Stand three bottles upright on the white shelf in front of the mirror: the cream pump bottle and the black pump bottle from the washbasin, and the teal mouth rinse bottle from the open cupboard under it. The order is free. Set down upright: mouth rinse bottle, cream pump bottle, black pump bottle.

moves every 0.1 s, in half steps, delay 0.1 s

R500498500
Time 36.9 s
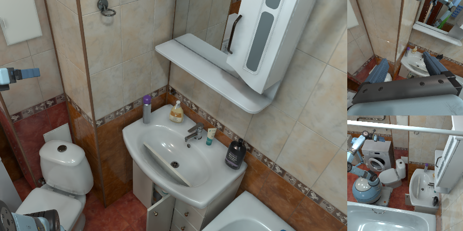C544 R385661462548539579587464466094e409662320

R506506500500502502500
R516520503500506504500
R530538506501510508500
R543558509501516510500
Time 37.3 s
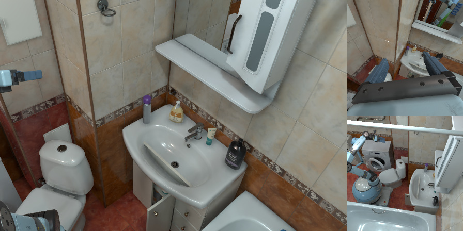C544 R388664462549540577586465463094e409662320

R557574512501520514500
R563586515501522516500
R567592515501524516500
R565594515501524516500
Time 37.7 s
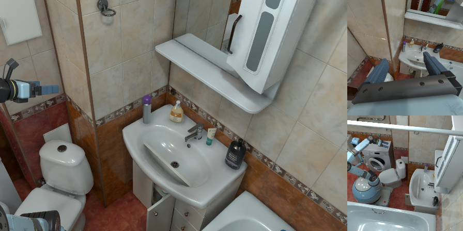C544 R400681465555545570583475451094e405662319

R565594515501524516500
R565594513501524516500
R563594513499522516500e485484535
R561594511501522516500e489484539
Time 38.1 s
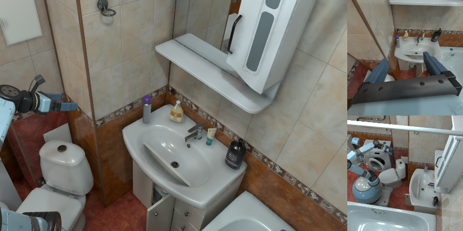C544 R413701468561551560576484437094e400660324

R559596511501522514500
R557596512501520512500
R557598512499520512500
R555598510499520512481
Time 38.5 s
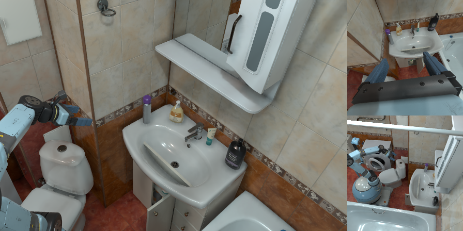C544 R426722471564557551567492426094e397656333

R554598508501520510500
R554600508501518510500
R552600508499518510500
R550600508499518508500
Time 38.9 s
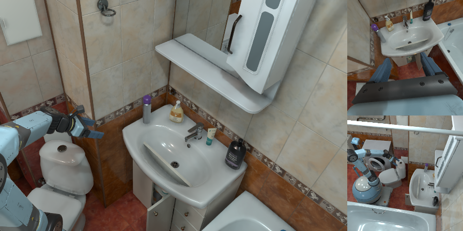C544 R438743473566562542556497417075e394652349

R548602508500516506500
R546604507500516506500
R544602505500516506500
R544602503502514506500
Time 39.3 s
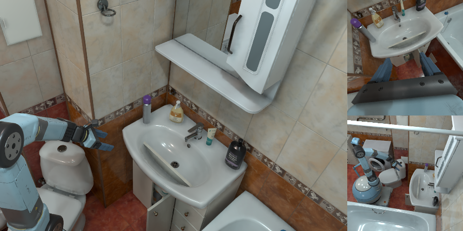C544 R448765475568566534545499411075e397650372

R542604503502514504500
R540606503500514504500
R538604505500512502500
R538604503500510500500
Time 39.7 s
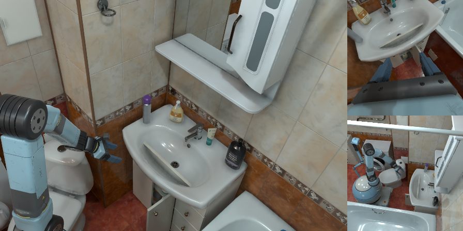C544 R456787476568568527536500407075e403652399

R536606503500508498500e540552639
R534606505500506498500e542562638
R532604504502502496500e548572632
R534604505502500496500
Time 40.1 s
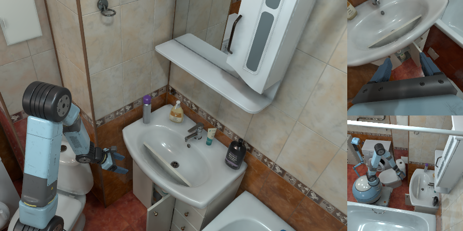C544 R464810477571567523531500405075e412663428

R530606504504496494500
R530606504505494492500
R528606504505492490500
R526606506505490488500
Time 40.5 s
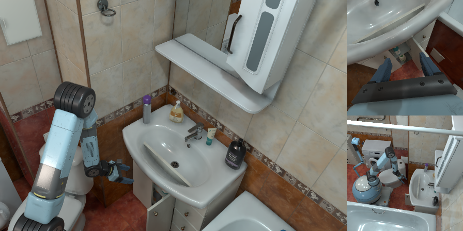C544 R471833478573563527534501406075e424682453

R526606506505486488500
R524606506507484486500e547644590
R523604508507482486500e538652581
R521604508507482484500
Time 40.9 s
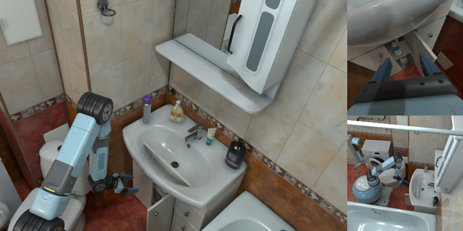C544 R476856479575555537543501410075e436709474

R522598506507482484500
R518588505505482486500
R512566503505486490500
R508542503503492492500
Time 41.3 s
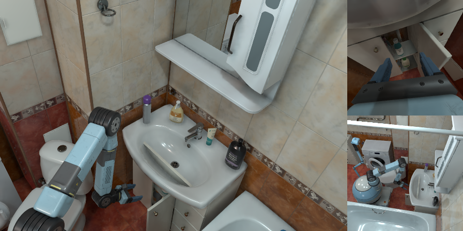C544 R480876481575546549554500416075e441740486

R504522502502496496500
R502508500
hold
hold
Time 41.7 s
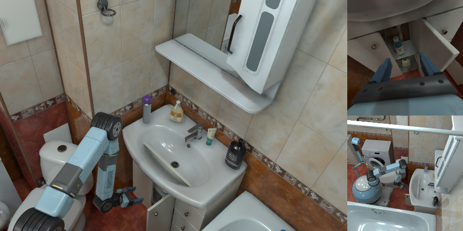C544 R481881481574543551557500418075e442750488

hold
hold
hold
R500494500
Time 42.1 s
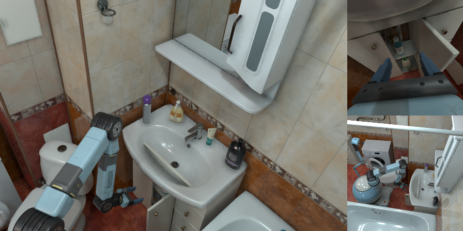C544 R481880481574543551557500418075e442750488

hold
hold
hold
R506508506500496498500
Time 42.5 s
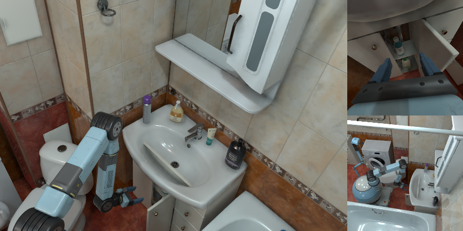C544 R481880481574543551557500418075e442750488

R513520513500494498500
R524538524500492500500
R532550532502490500500
R541564543502486498500
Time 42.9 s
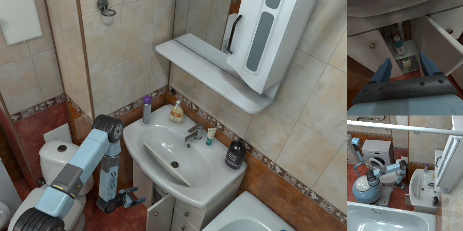C544 R485886485572543555560500420075e444754488

R545572546502484498500
R547576548500484498500e502580506
R547576548500484498500e446596524
R546576550502484498500e401614535
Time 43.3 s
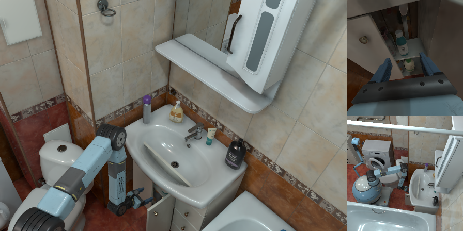C544 R495902495567541563569500427075e446769489

R546574552502484500500e392624528
R550570554500486498500e411622511
R550564556500488498500e438612497
R548550552500492498500e467586489
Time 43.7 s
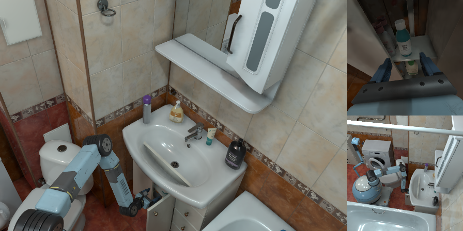C544 R505918506559540570576500436075e428793494

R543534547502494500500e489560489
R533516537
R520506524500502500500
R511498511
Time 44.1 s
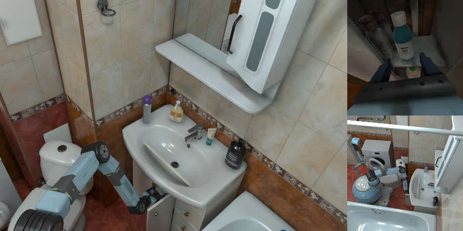C544 R513925515557539573579500438075e424807492

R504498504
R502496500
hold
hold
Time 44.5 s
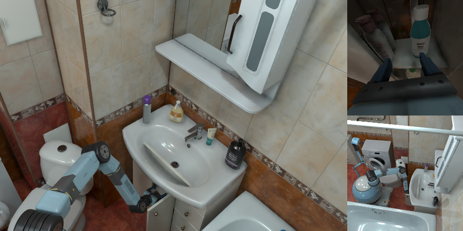C544 R514925516557539572578500438075e425807492

hold
R506496496502504496500
R515496493506508494500
R523496488509512493500
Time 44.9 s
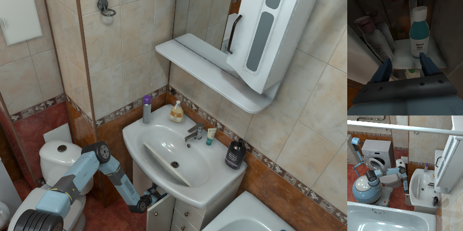C544 R515925516559538571577499436075e425807492

R529496486511516491500
R523496490509514491500
R515496491506510494500
R508494497504506496500
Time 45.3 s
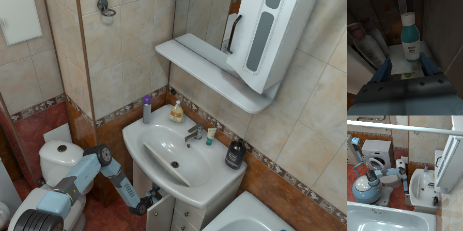C544 R520925514568530567571500429075e427810490

R504496498
hold
hold
R510498499500506500509
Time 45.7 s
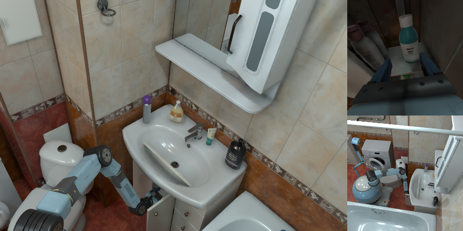C544 R521924513569528566569500428075e427811490

R520500498500510500500
R536502505500512500500
R547504516500512500500
R552504528500508500500
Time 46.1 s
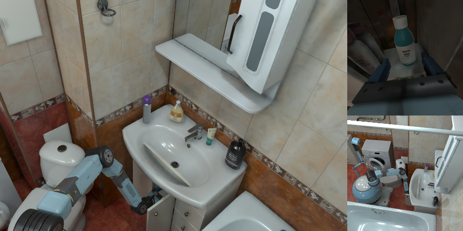C544 R526925514574528562564500423084e429811489

R550502534
R547502536
R543502535
R538500529
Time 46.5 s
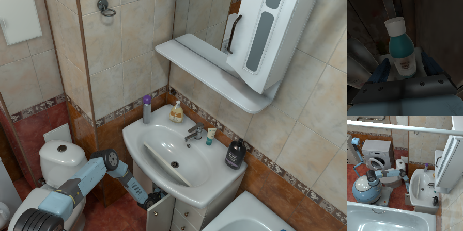C544 R537927521575528560562500422084e436813486

R526498522
R515496511
R506498504
hold
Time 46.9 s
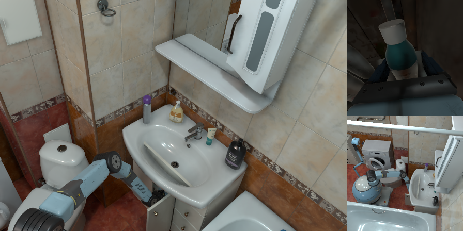C544 R542927525575528560562500422084e440815484

hold
hold
R498496500500500500460
R498496500500500500460
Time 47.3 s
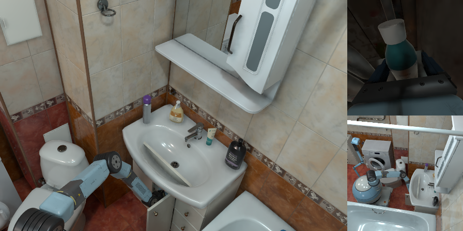C544 R542927525575528560562500422084e440815484

R500496500500500500460
R500496500500500500460
R500496498500500500460
R500496498500500500490
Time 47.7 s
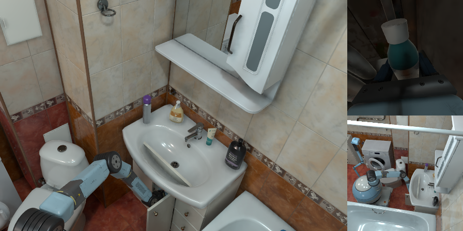C544 R542927525575528560562500422064e440815484

R500496500500500500490
R500496500502502500490
R500496500502502500490
R500496500500500500500
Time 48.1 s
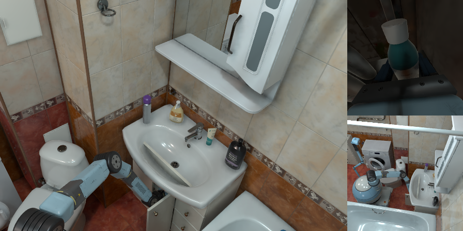C544 R542927525576528559562500421063e440815484

hold
hold
hold
R490488493
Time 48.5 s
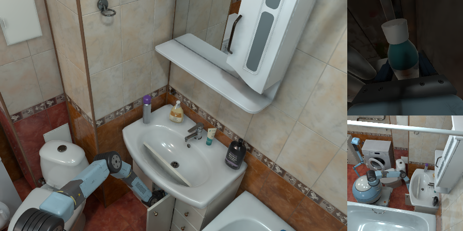C544 R542927525575528559562500421063e440815484

R479480484
R462482471
R449490458
R438494451
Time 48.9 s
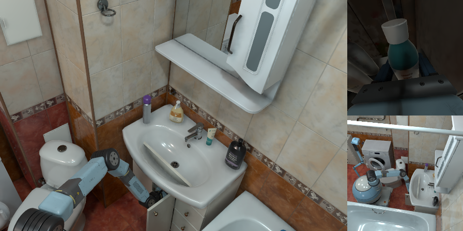C544 R536925521575528559562500422063e437812486

R434494451
R434496449
R434496447e455502513
R432494447
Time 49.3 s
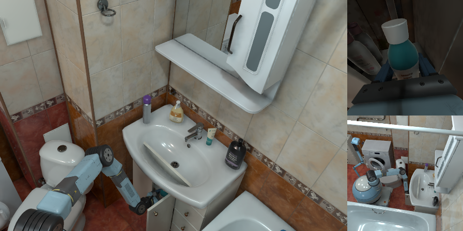C544 R523925510575528559562500421063e429810490

R432488447500502498500
R434478449
R434464447500504500500
R432448447500506500500
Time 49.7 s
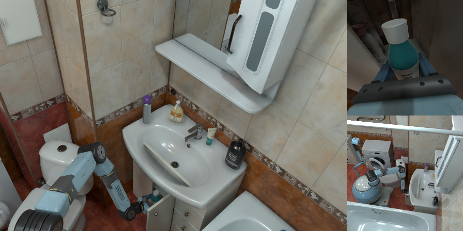C544 R508922499576528559561500421063e420808492

R432430449502506500500
R432422449502506500500
R434416451500508498500
R439412455500508498500
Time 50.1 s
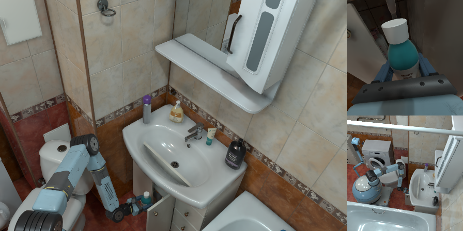C544 R494908488578528556558500418063e411798496

R443408460500508498500
R448402466500510500500
R450396472500512500500
R457390479502512500500
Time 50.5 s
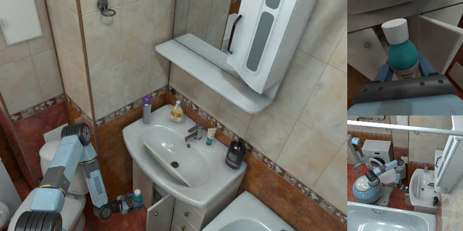C544 R482890480582528550552500415063e402781499

R463388485502510498500e460390495
R470388494500510498500e463382489
R474386500500512498500e465372479
R480384504500514500500e472364470
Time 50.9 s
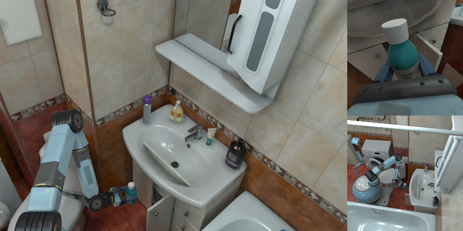C544 R475867477585528544546500411063e394758498

R481384507500512500500e473360462
R485384509500510500500e476362452
R487384513502510500500e476364442
R491382515502508498500e479366432
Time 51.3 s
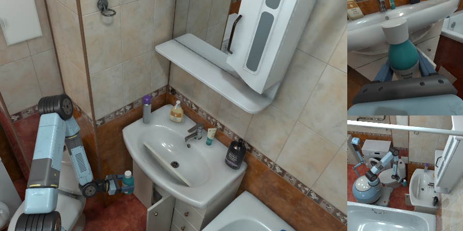C544 R471844479589528537539500408063e389728490

R493384517500506498500e482370424
R494384522e486374417
R496384522e489380409
R500386526e495388403
